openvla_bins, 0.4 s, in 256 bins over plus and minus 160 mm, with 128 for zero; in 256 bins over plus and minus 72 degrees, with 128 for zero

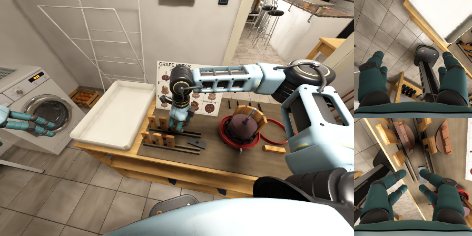R 15 30 514, 1 62 79, 53 -67 52, 25, tips 19 -21 131, 19 20 131, -19 21 131, -19 -20 131. L -455 61 349, 0 61 79, 87 -39 31, 112, tips 19 66 131, 19 -66 131, -19 -66 131, -19 66 131. Base. Camera 1463, 0 -62 -79

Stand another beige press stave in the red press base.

107 147 138 128 115 112 57 128 128 128 128 128 128 128 128 128 128 128 128 127 128 128 128 128 128 255 128 128 128 128 128 128 128 128 128 128 128 128 128 128 128
